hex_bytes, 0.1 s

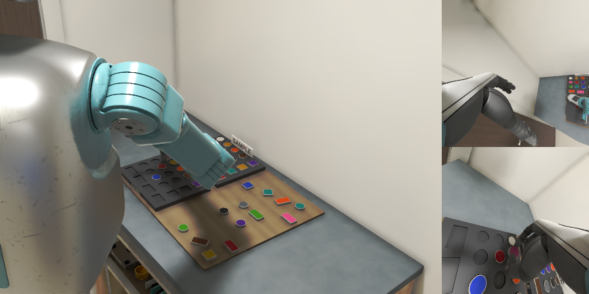R -138 781 1248, 9 100 1, 3 -1 100, 11, tips 18 28 107, 18 64 109, 6 44 63. L -315 231 1178, 0 100 0, -10 0 -99, 96, tips 15 12 123, 21 -106 124, 4 -106 125. Base. Camera 830, 1 51 86, 100 -3 0

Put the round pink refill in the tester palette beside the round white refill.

87E85281E7FC8057A1FFF800800800800800800800800800800800800800800800000800800800800800800800800800800800800
